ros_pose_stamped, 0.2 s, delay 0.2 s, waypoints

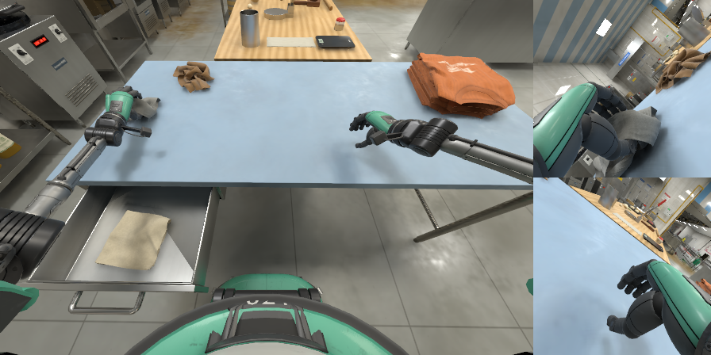R 576 -296 854, 33 13 -93, 93 13 35, 45, tips 15 17 124, 21 77 125, 4 77 126, -13 77 122, -28 79 109. L 738 484 855, 75 18 -63, -65 7 -76, 46, tips 15 -17 124, 21 -79 126, 4 -79 125, -12 -78 122, -27 -79 109. Base. Head 0 48. Camera 139 0 1265, 55 0 -83, 0 -100 0
right_pose: {position: {x: 0.5760, y: -0.2960, z: 0.8535}, orientation: {x: 0.641, y: 0.746, z: 0.160, w: 0.083}}
right_gripper: {position: 0.0454}
right_thumb: {thumb_x: 0.0152, thumb_y: 0.0167, thumb_z: 0.1243}
right_index: {index_x: 0.0212, index_y: 0.0770, index_z: 0.1252}
right_middle: {middle_x: 0.0037, middle_y: 0.0772, middle_z: 0.1256}
right_ring: {ring_x: -0.0128, ring_y: 0.0769, ring_z: 0.1215}
right_little: {little_x: -0.0278, little_y: 0.0792, little_z: 0.1092}
left_pose: {position: {x: 0.7382, y: 0.4837, z: 0.8549}, orientation: {x: -0.644, y: 0.633, z: -0.226, w: 0.365}}
left_gripper: {position: 0.0463}
left_thumb: {thumb_x: 0.0151, thumb_y: -0.0172, thumb_z: 0.1244}
left_index: {index_x: 0.0207, index_y: -0.0786, index_z: 0.1258}
left_middle: {middle_x: 0.0038, middle_y: -0.0786, middle_z: 0.1255}
left_ring: {ring_x: -0.0125, ring_y: -0.0776, ring_z: 0.1218}
left_little: {little_x: -0.0273, little_y: -0.0787, little_z: 0.1090}
base: {forward: 0.0000, left: 0.0000, turn_left: 0.000}
head: {pan: 0.000, tilt: 0.838}

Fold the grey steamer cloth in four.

right_pose: {position: {x: 0.5758, y: -0.2958, z: 0.8531}, orientation: {x: 0.641, y: 0.746, z: 0.160, w: 0.083}}
right_gripper: {position: 0.0450}
right_thumb: {thumb_x: 0.0155, thumb_y: 0.0170, thumb_z: 0.1243}
right_index: {index_x: 0.0212, index_y: 0.0755, index_z: 0.1252}
right_middle: {middle_x: 0.0037, middle_y: 0.0757, middle_z: 0.1255}
right_ring: {ring_x: -0.0127, ring_y: 0.0764, ring_z: 0.1215}
right_little: {little_x: -0.0274, little_y: 0.0788, little_z: 0.1092}
left_pose: {position: {x: 0.7365, y: 0.4827, z: 0.8575}, orientation: {x: -0.643, y: 0.632, z: -0.228, w: 0.366}}
left_gripper: {position: 0.0367}
left_thumb: {thumb_x: 0.0151, thumb_y: -0.0262, thumb_z: 0.1235}
left_index: {index_x: 0.0207, index_y: -0.0726, index_z: 0.1248}
left_middle: {middle_x: 0.0038, middle_y: -0.0756, middle_z: 0.1245}
left_ring: {ring_x: -0.0125, ring_y: -0.0725, ring_z: 0.1218}
left_little: {little_x: -0.0273, little_y: -0.0747, little_z: 0.1090}
head: {pan: -0.010, tilt: 0.832}
